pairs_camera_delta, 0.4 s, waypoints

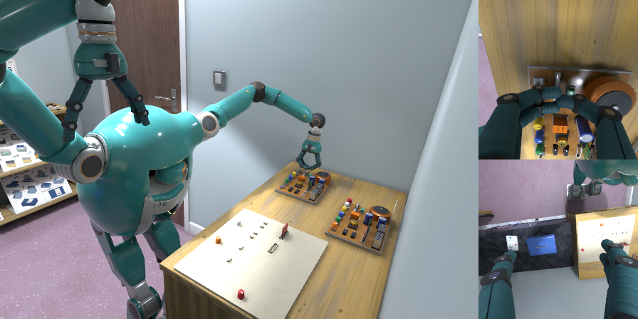R -250 -67 562, -5 92 40, 61 -29 74, 126, tips 0 -75 146, 12 74 147, -12 74 147. L 320 46 1382, -10 92 38, 83 29 -47, 0, tips 0 6 129, 12 -4 130, -12 -4 130. Base. Camera 624, 5 -92 -40

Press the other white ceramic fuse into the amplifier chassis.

R: position x=+0 y=+0 z=+0 | L: position x=+3 y=+2 z=+11 rotation rx=+2.3 ry=+0.5 rz=-0.3 thumb thumb_x=+0 thumb_y=-1 thumb_z=+0 index index_x=+0 index_y=+1 index_z=+0 middle middle_x=+0 middle_y=+1 middle_z=+0
